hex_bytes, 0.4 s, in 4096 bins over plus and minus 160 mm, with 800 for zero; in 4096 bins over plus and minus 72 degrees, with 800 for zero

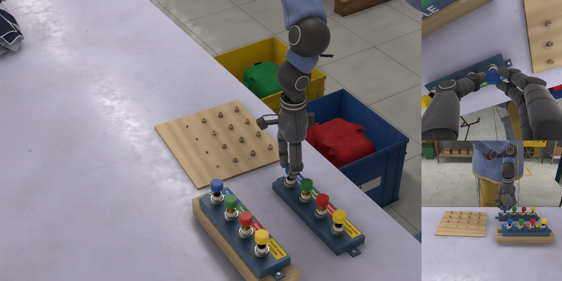R 150 1128 1308, 1 100 0, -7 0 100, 19, tips 0 -22 176, 15 21 178, -15 19 178. Base. Camera 2124, -3 62 78, 100 4 0

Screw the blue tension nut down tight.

80E80680180A7FCCA1F82800800800800800800800800800800800800
